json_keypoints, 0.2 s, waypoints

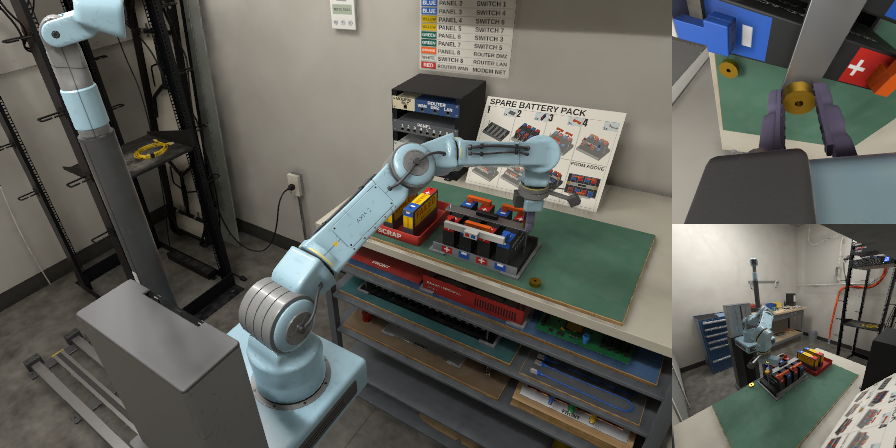R 692 -263 133, 0 0 -100, 88 47 0, 25. Base. Camera -374 -536 836, 64 54 -54, 60 -80 -9
{"arm": {"points": [692.8, -263.4, 252.9, 672.5, -273.8, 133.0, 712.0, -253.0, 132.8]}, "base": [0.0, 0.0, 0.000]}

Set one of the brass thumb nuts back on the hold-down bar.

{"arm": {"points": [693.6, -260.0, 252.9, 668.4, -273.0, 133.0, 717.9, -246.9, 132.8]}, "base": [0.0, 0.2, 0.000]}
